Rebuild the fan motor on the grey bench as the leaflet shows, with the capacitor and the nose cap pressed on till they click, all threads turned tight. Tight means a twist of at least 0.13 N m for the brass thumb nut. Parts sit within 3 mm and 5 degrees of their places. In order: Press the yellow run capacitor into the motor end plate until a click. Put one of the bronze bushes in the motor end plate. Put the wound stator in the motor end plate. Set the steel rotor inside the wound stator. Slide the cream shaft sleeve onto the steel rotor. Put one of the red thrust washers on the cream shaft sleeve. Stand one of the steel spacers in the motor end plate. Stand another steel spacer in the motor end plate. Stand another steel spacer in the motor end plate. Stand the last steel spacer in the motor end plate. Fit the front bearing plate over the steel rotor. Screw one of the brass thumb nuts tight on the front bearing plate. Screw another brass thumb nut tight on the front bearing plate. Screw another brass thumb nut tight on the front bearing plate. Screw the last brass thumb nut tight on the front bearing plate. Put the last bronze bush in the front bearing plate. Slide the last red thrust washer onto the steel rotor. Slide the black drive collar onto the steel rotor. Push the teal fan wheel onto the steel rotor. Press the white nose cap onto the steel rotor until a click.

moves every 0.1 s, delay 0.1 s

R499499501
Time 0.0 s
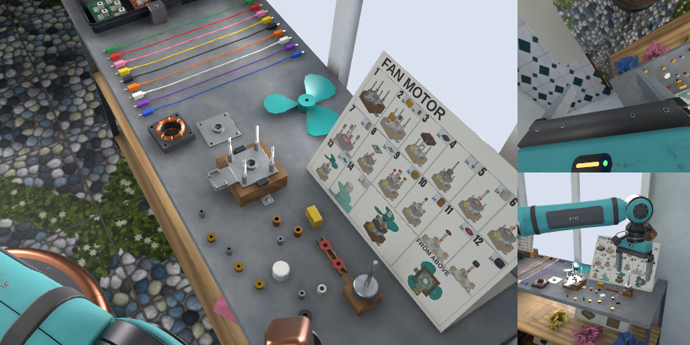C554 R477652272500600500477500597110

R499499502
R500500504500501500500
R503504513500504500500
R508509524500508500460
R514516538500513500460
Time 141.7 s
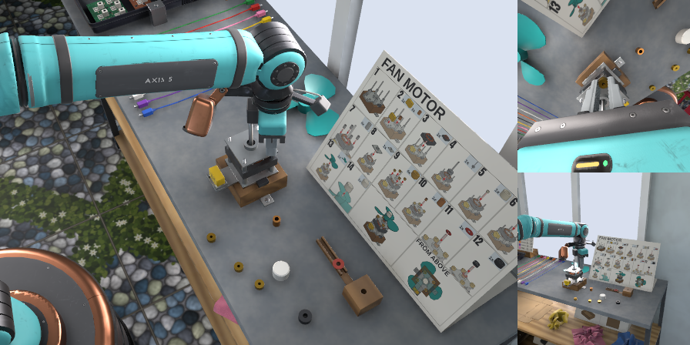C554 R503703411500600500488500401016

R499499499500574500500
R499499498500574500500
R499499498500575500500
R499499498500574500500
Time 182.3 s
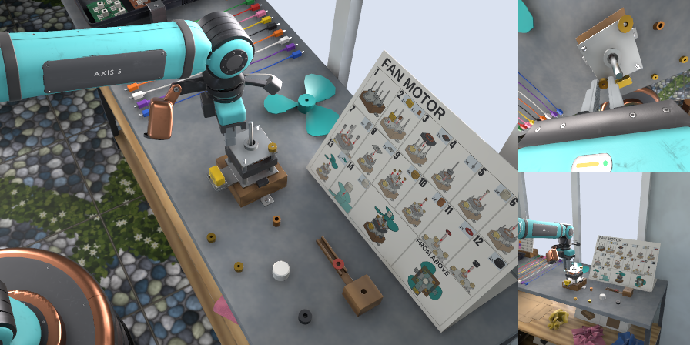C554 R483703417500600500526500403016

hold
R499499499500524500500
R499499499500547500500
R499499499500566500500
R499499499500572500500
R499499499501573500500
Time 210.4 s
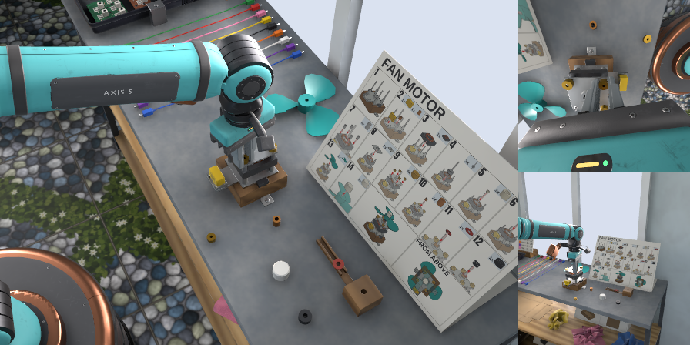C554 R490704404500600500418500443016

R499498499500574500500
R499498499500574500500
R499498499500574499500
R499498499500574499500
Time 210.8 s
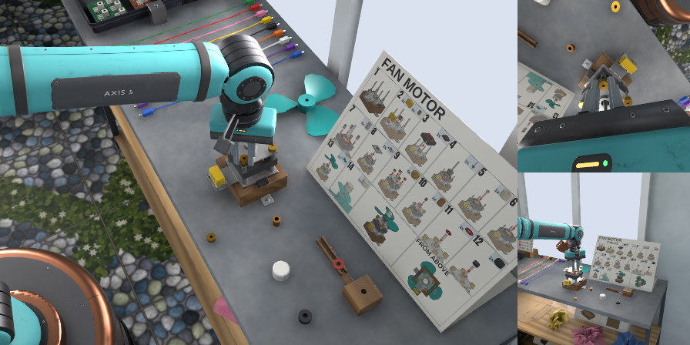C554 R491704404500600500402500522016

R499498499500574499500
R499498499500574500500
R499498499500575500500
R499498499500575500500
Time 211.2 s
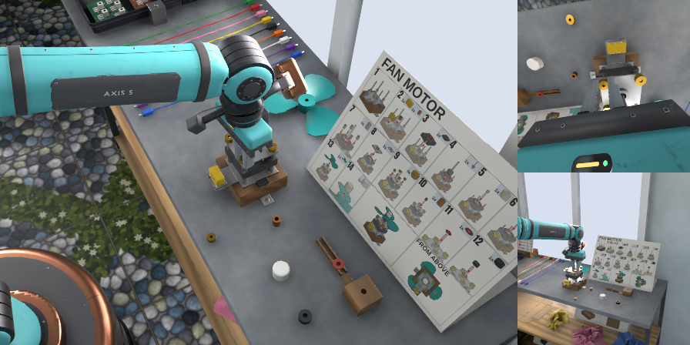C554 R491704403500600500461500592016

R499498499500574500500
R499498499499573500500
R499498499499573500500
R499498499499574500500
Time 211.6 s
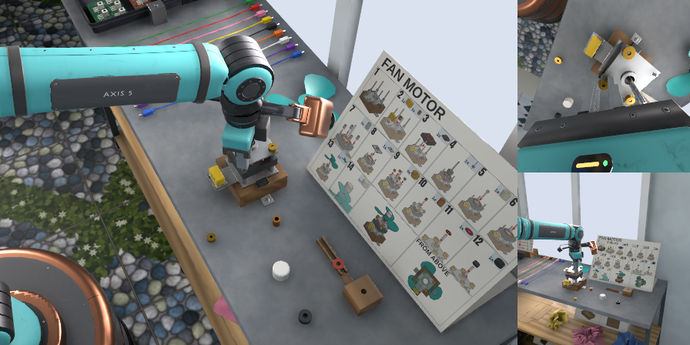C554 R491704403500600501542500591016

R499498499499574500500
R499498499500574500500
R499498499500574500500
R499498499500574500500
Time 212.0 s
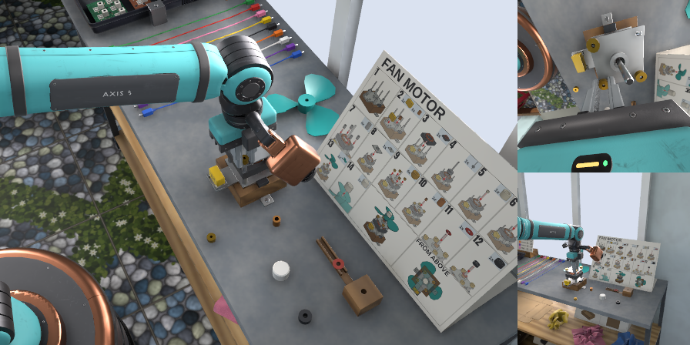C554 R491704403500600500595499530016

R499498499500574501500
R499498500500574501500
R499498500500574501500
R499498500500570501510
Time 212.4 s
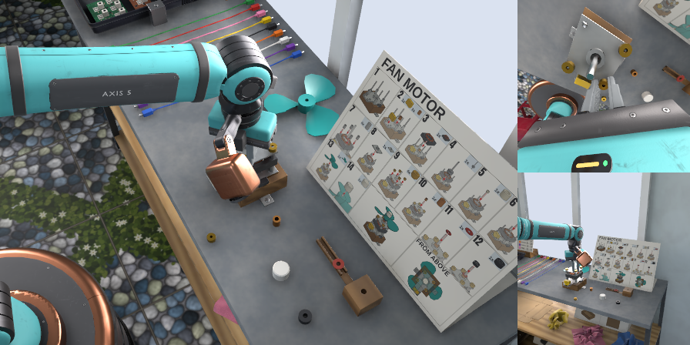C554 R491704403501600500591499458016

R499498499500550500509
R499498499500528500500
hold
R499499500500498501500
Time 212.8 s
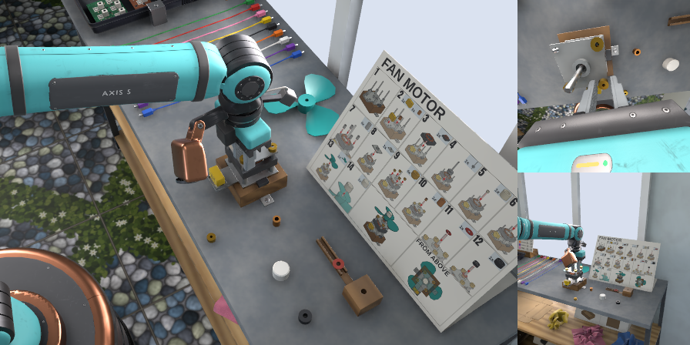C554 R490703403501600500555499417025

R499499500500477501500
R500499500500454500500
R499499499500436500500
R499499499500428500500
